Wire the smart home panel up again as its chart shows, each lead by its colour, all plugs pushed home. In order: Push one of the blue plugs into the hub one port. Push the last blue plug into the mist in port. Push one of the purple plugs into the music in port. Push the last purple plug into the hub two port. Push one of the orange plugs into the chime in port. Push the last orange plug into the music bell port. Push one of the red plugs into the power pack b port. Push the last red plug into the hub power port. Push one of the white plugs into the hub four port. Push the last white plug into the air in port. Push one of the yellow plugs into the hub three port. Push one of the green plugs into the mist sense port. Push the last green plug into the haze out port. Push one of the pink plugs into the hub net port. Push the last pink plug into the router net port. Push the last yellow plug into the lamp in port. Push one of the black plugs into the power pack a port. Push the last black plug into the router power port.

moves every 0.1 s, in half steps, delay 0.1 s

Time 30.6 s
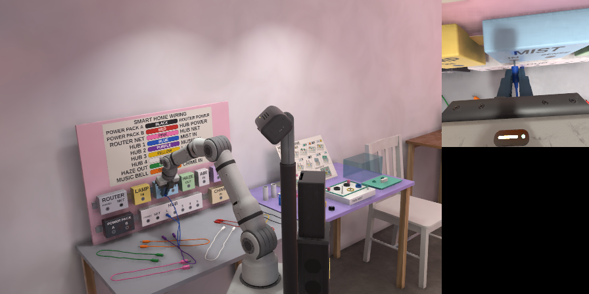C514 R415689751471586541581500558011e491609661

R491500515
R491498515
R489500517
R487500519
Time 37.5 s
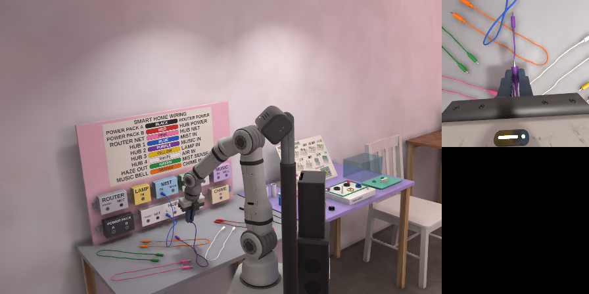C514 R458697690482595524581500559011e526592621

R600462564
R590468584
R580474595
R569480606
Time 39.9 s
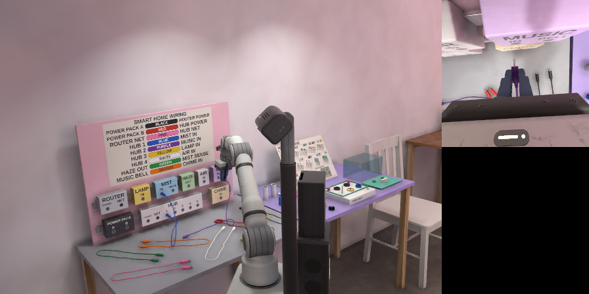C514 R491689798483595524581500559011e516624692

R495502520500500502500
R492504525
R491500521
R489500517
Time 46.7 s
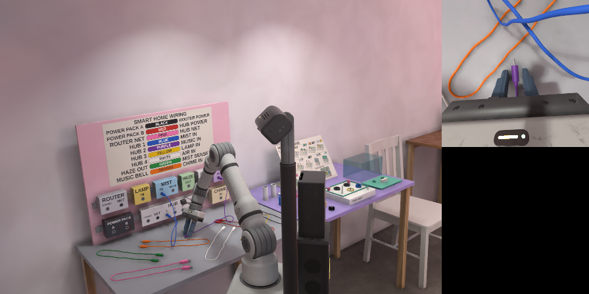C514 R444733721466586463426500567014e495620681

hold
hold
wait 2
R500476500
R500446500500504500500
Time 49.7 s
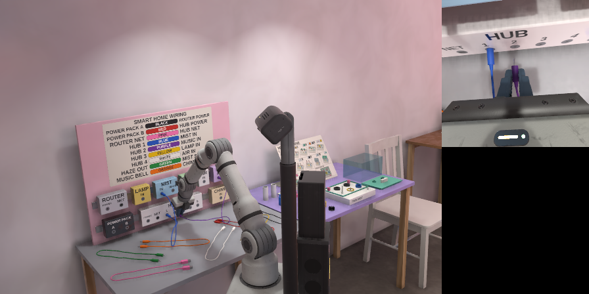C514 R432719755470586541581500558011e492613670

R497500508
R493500516502500500500
R491502521
R491502519
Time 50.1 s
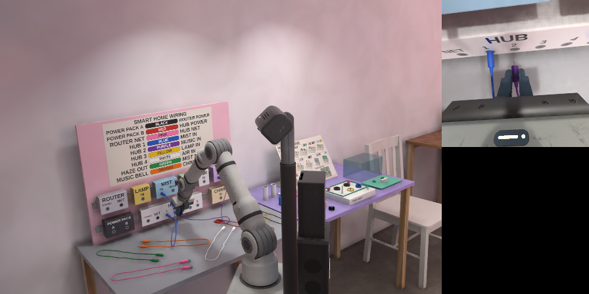C514 R431719757470586541581500559011e491615671

R491500517
R493500512
R493500510
R493500510
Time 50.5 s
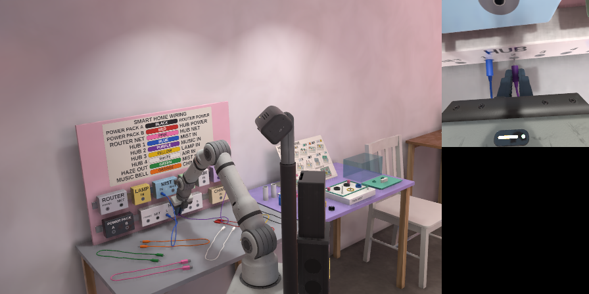C514 R429720760470586541581500559011e490616673

R493498510
R491498513
R491500515
R491500515
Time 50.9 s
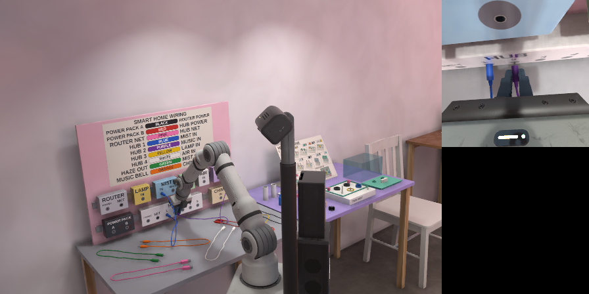C514 R428720762471587541581500559011e489618675

R487500517
R487500519
R491500515
hold
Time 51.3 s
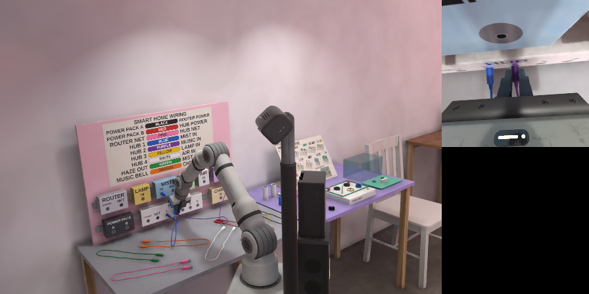C514 R427720763471587540581500559011e489619675

R496498506
R500498500
hold
hold
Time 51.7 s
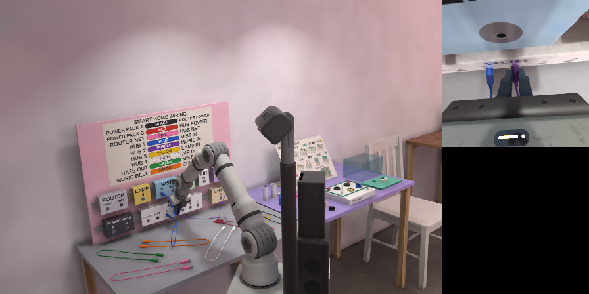C514 R427720763471586541581500559011e489618675

R502498500500500502515
hold
hold
hold
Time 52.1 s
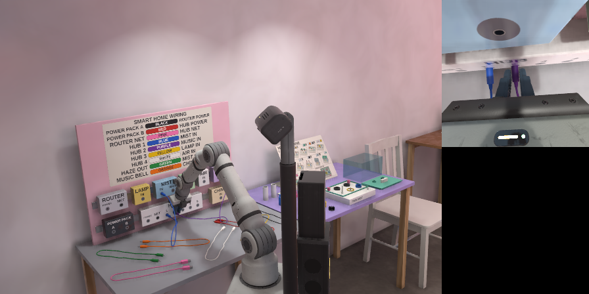C514 R428719763470586541581500559023e489618675

hold
hold
R505480490
R515454477500498500500
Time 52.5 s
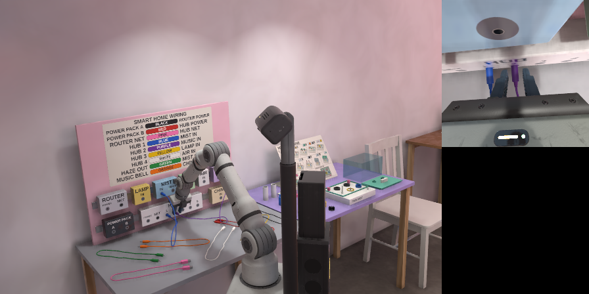C514 R428719762470586541581500559026e490617674

R523422458500492500500
R528406444500486498500
R526396432500478500500
R519396425500474500500
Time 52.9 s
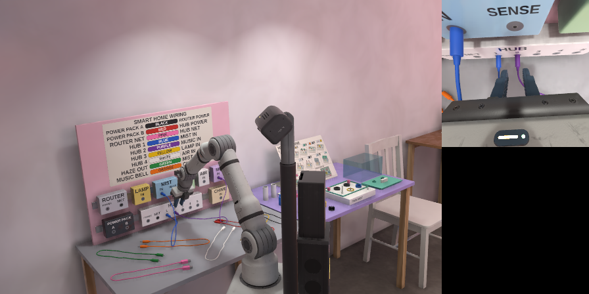C514 R433700752466586539575500566026e499606661

R513398419498468500500
R504404414498464498500
R492410406498460498500
R480420399498456498500
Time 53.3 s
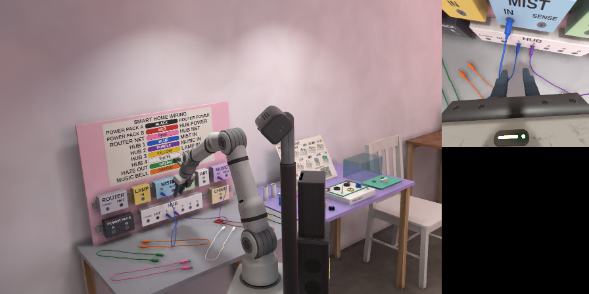C514 R434680734458586529557500582026e509597646

R459438392498454500500
R443460391498452500500
R423494399498452500500
R412526413500454500500
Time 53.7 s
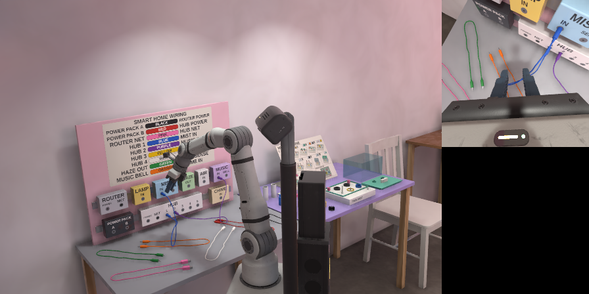C514 R423671712452586514527500596026e511595638

R409558432500460500500
R412580447498468500500
R422596465498482500500
R430608476498492500500
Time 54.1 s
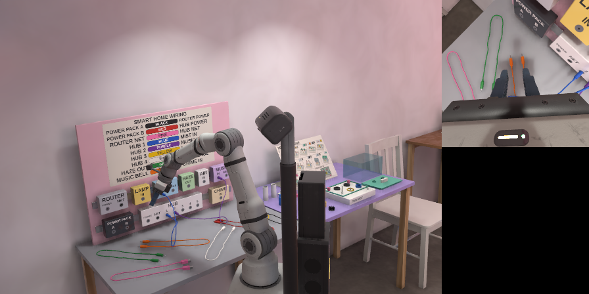C514 R405686701450587503505500600026e499599644

R443616484
R453620489
R468622494
R478614495
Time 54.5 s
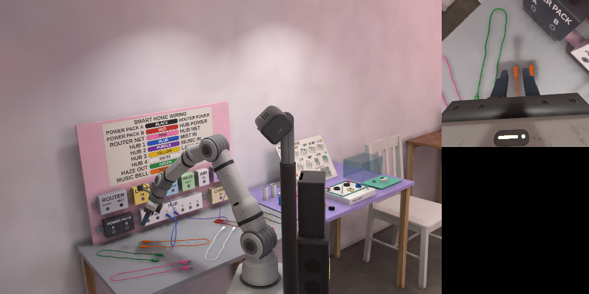C514 R395710699450587502504500600026e486607651

R488590499
R496560500
R500528500
hold
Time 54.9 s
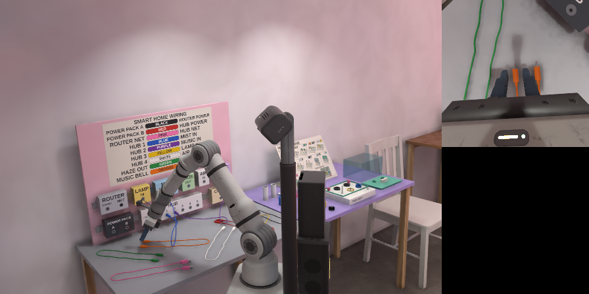C514 R394724699450587502504501600026e479612656

hold
R500500500
R500502500
R502512500
R502522498502498500500
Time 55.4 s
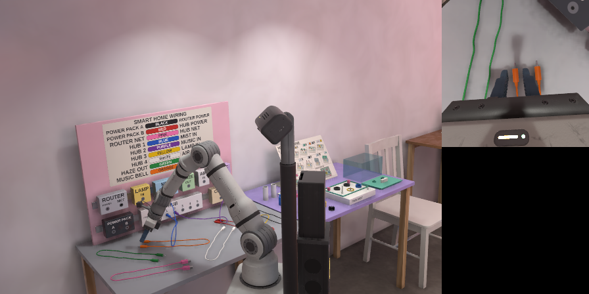C514 R394725699450587502504500600026e479612656

R502528498
R502528498
R502526500
R500522500
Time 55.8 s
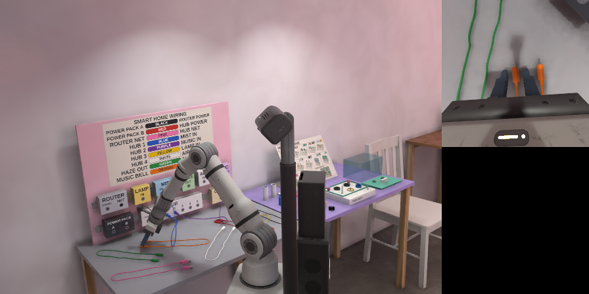C514 R394731698450587502503499600026e476615658

R500514500
R500506500
R500502500
hold
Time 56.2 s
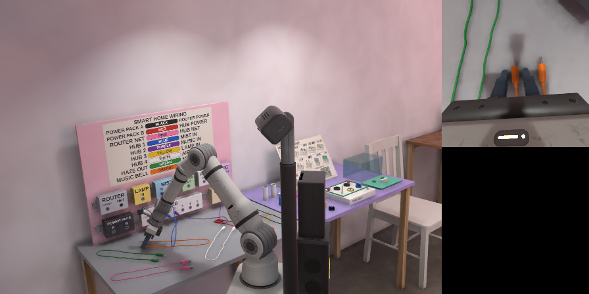C514 R394733698450587502503500600026e475616658

R500500500500500500474
hold
hold
hold
hold
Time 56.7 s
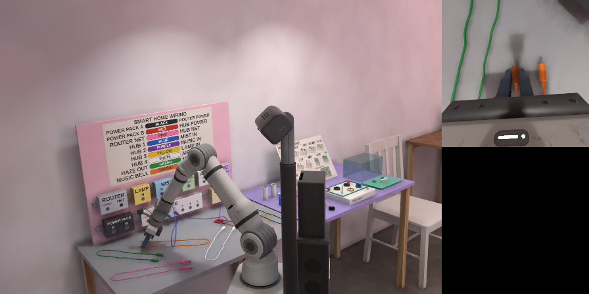C514 R394733698450587502503500600011e475616658

hold
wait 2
R504476498
R512450497
R532418492
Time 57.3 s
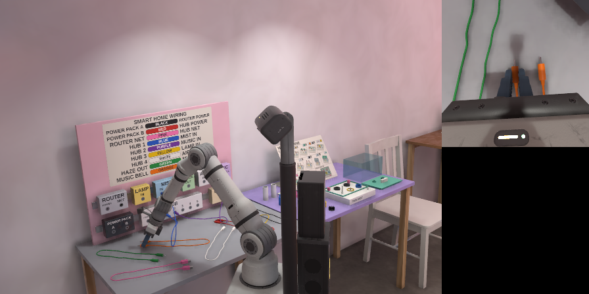C514 R395728698450587502503500600011e478613657

R551404487
R573404481
R589414482
R599428486
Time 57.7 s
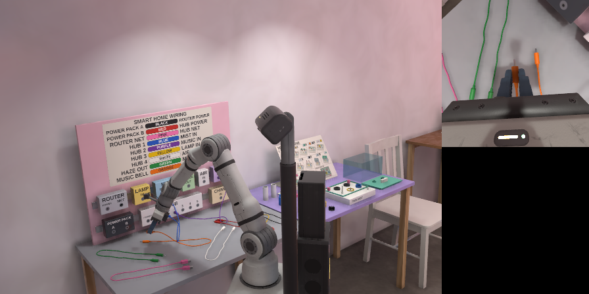C514 R409709695450586502503499600011e495601646

R607436487
R614446491498500498500
R616452495498502498500
R618458502496506498500
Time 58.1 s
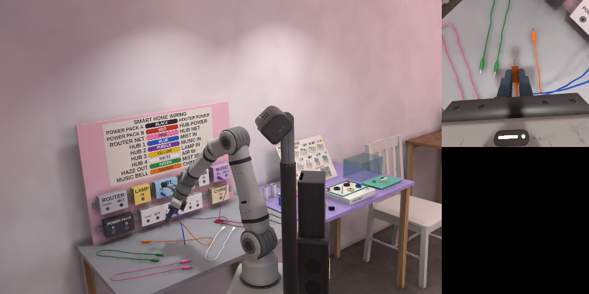C514 R432697693450586502504500600011e513594635

R621464508492510501500
R621470516490512501500
R620474522490514499500
R618478529490516499500
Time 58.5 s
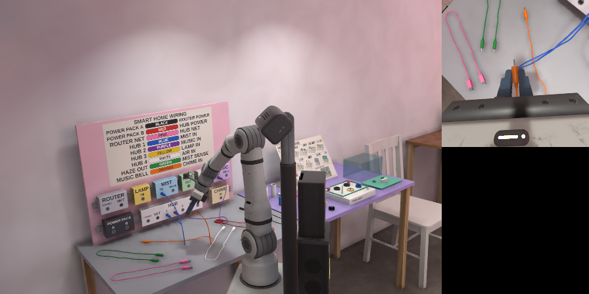C514 R457690695449586501512506599011e524592624

R619482539488518501500
R615488549488520501500
R612492557488522501500
R606496565486522503500
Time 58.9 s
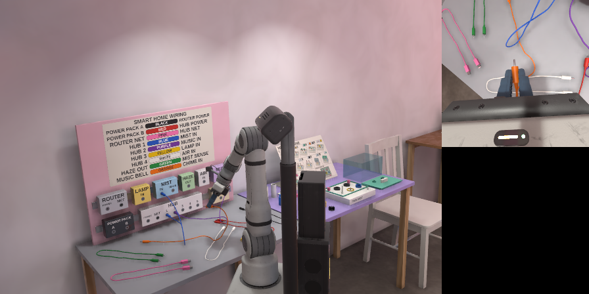C514 R481687704448585501526514596011e526592624

R603500574486522503500
R594504586486522505500
R586508593486524505500
R579514601486524505500
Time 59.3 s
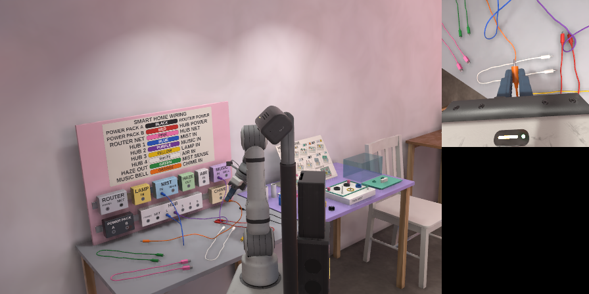C514 R501687721445584501540525588011e528594639

R569516606486526507500
R557520613486526507500
R546526617489524509500
R534530620489524509500
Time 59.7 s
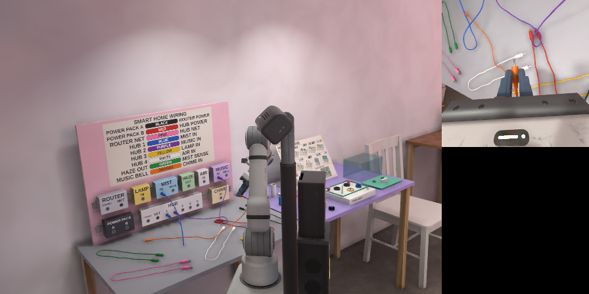C514 R513691743441581503553536577011e534601660

R522532623489524509500
R508536624491524509500
R496542623493522508500
R482546619493522508500
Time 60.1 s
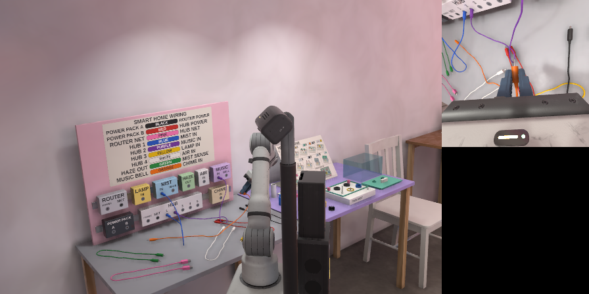C514 R516698768437578506562545565011e538614681

R467548616493520510500
R451552607495518510500
R438556596495518508500
R427558579496516506500
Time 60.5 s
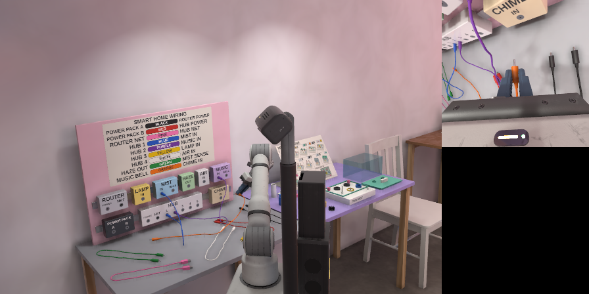C514 R507709790433574510566552554011e537631698

R422558563498512504500
R432544538498506504500
R451530521500502502500
R474514508
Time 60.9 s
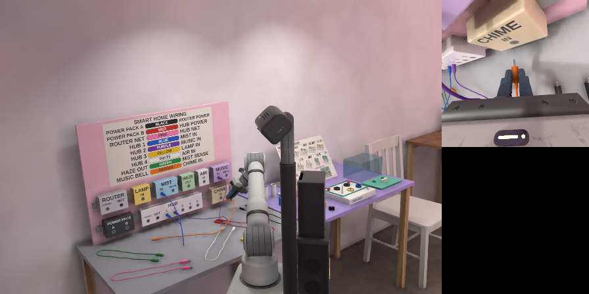C514 R494718799432573512568555549011e531641706

hold
hold
R500500500
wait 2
R497502508
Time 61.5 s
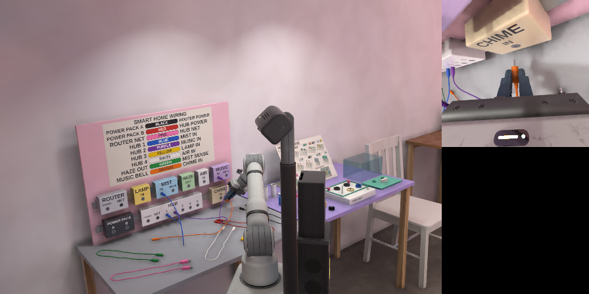C514 R493719799432572513568555549011e530642706

R491504517
R487506521
R487504521
R491502517
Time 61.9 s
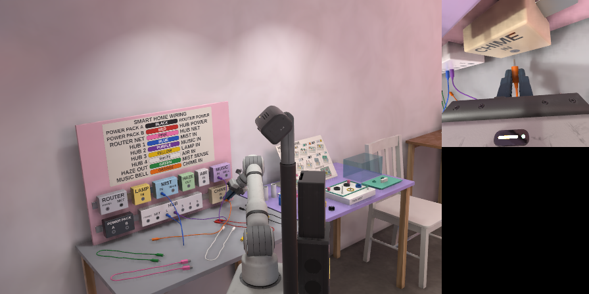C514 R491720803432573512568555549011e529646708

R493502512
R493498510
R493498510
R493500510
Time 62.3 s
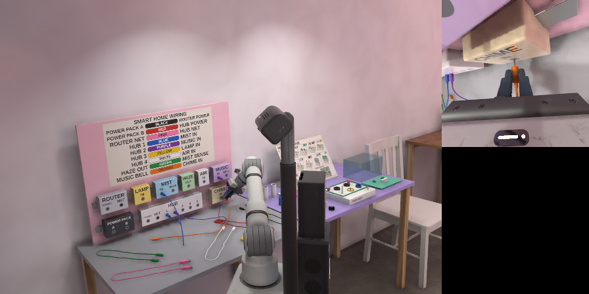C514 R490720805432573513568555549011e529649710

R491500513
R489500515
R489500513
R487500515
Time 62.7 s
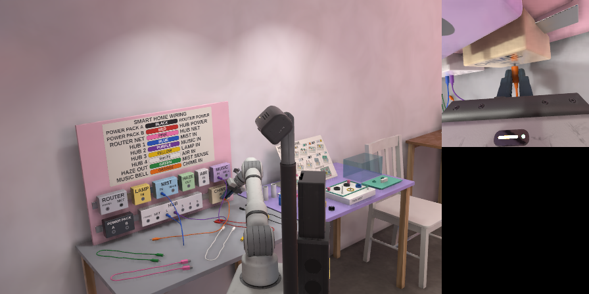C514 R489720807432573511567555550011e528652711

R485500517
R489500515
R491500511
R496500504
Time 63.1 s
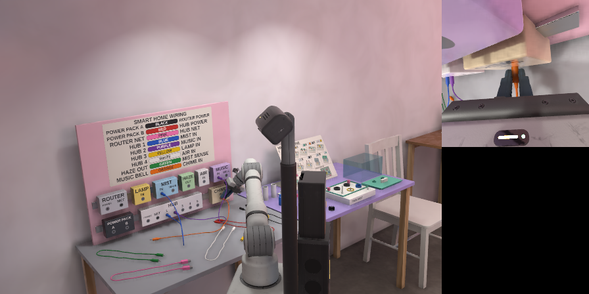C514 R488720808433573511567555549011e528654712

R500500498
hold
hold
hold
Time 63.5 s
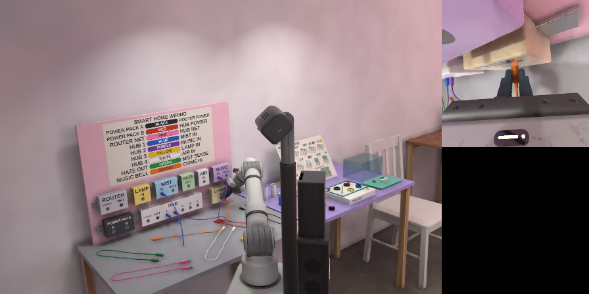C514 R488720808432572513568555549011e528652711

R502500498500500500515
hold
hold
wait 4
R500498500
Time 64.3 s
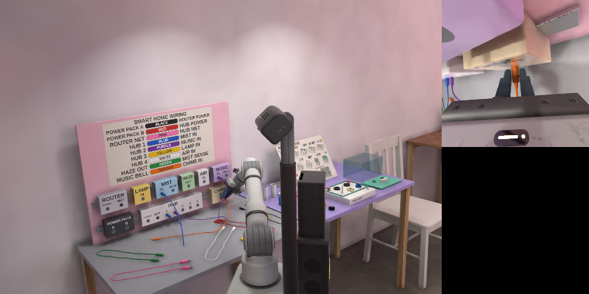C514 R488720807432572513568555549023e528651711

hold
hold
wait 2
R516482495500500500503
R531460490
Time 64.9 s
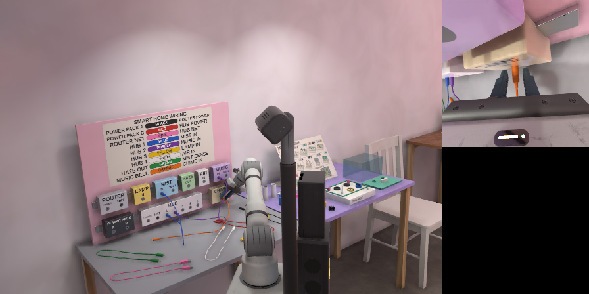C514 R488720807432572513568555549026e528650710

R551432477500496498500
R556414464502492496500
R549402449504486494500
R532400434503482492500
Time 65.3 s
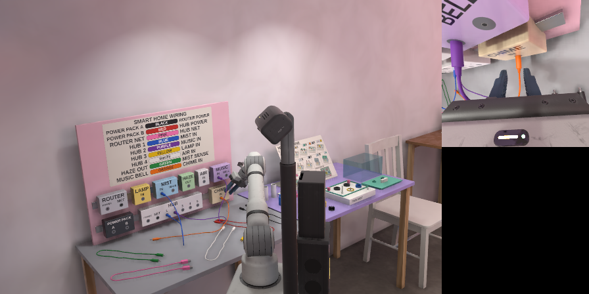C514 R498705802433574511567553552029e533638704

R507406421503480490500
R486414413505478488500
R466426406507476488500
R452438405507476490500
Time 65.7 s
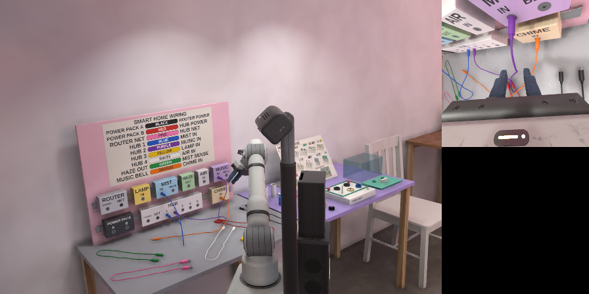C514 R499686785438578505562546564029e530620689

R438450406507474490500
R426462407507474488500
R416472409509472487500
R412480411509472489500
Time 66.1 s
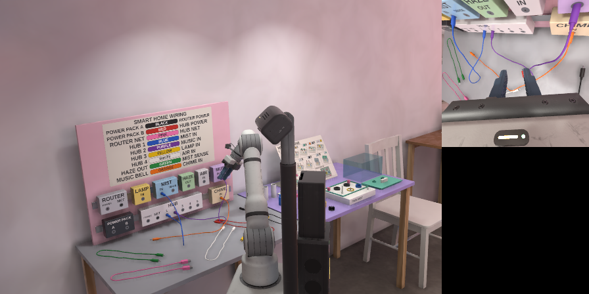C514 R486677766444583499553536576029e523608674

R410488416509472491500
R407496420509474491500
R405504424511474491500
R401512428511474491500
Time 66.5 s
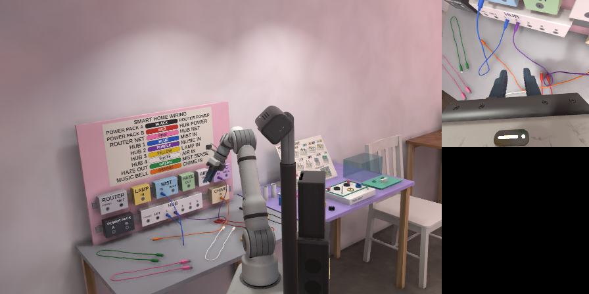C514 R466675749451587496539527588029e516602662

R401518432512474493500
R400526436512474493500
R400532438512476495500
R400540442512476495500
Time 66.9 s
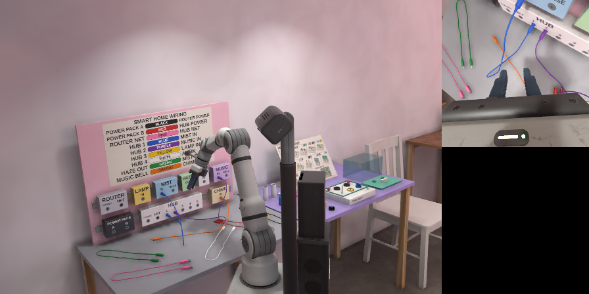C514 R446679735456590495523517596029e508601657

R402550448512476495500
R405558452512476495500
R407568456510478497500
R413576459510480499500
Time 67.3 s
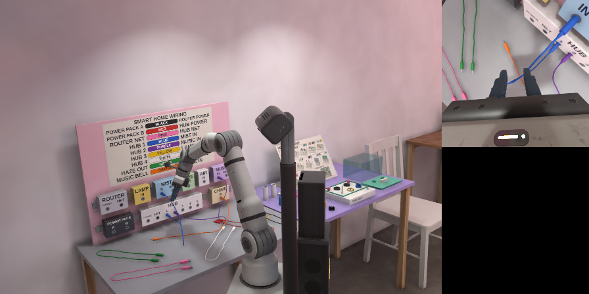C514 R425690724461592495507508599029e498604657

R422588467510482499500
R432596472510484499500
R449602479506488500500
R465600486504490500500
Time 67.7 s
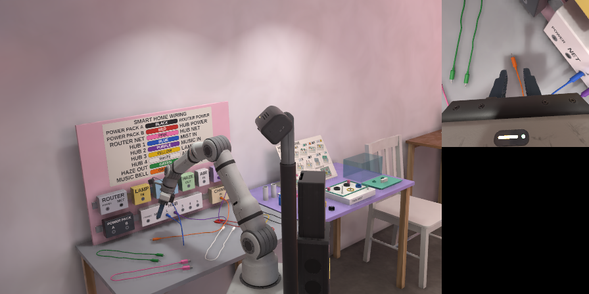C514 R409709718463593497494501600029e486611661

R482582495
R492556499
R498526500
hold
